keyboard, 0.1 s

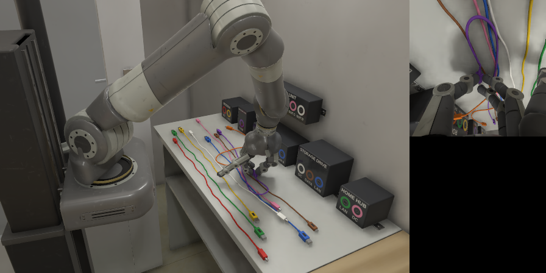R 175 619 921, -5 97 23, -100 -4 -4, 5, tips 0 -8 174, 30 124 157, 0 20 178, -30 10 178. Camera 648, 0 47 88, 100 0 0

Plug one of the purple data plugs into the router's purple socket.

> x1
